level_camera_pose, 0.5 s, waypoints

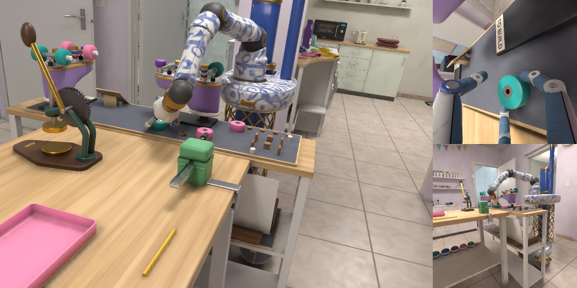R -169 422 1181, -35 62 71, 26 79 -56, 65, tips 0 -43 148, 34 18 148, -35 19 148. Base. Camera 1246, 4 39 92, 100 -10 0
R458605545465562571526579444065t500500500i500500500m500500500 B500500500

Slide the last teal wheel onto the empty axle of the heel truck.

R458603545465561571529579446047t500508498i491503498m509502498
